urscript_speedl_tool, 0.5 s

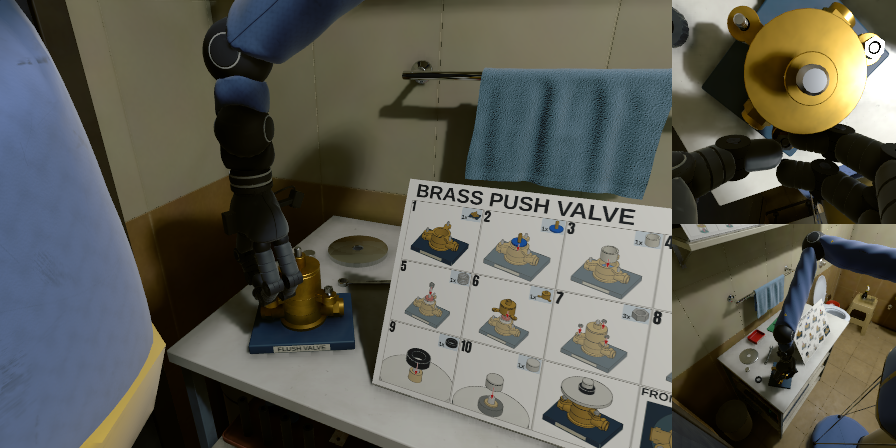R -128 386 586, 0 100 0, 62 -1 -79, 0, tips 0 -13 159, 15 12 161, -15 5 158. Camera 1276, -2 42 91, 100 4 0

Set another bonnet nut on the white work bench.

speedl(in_tool([0.000, 0.001, -0.005, 0.00, 0.00, -0.10]), a=5)
rq_move(255)
set_thumb([0.000, -0.002, 0.002])
set_index([0.000, 0.002, 0.000])
set_middle([0.000, 0.002, 0.002])
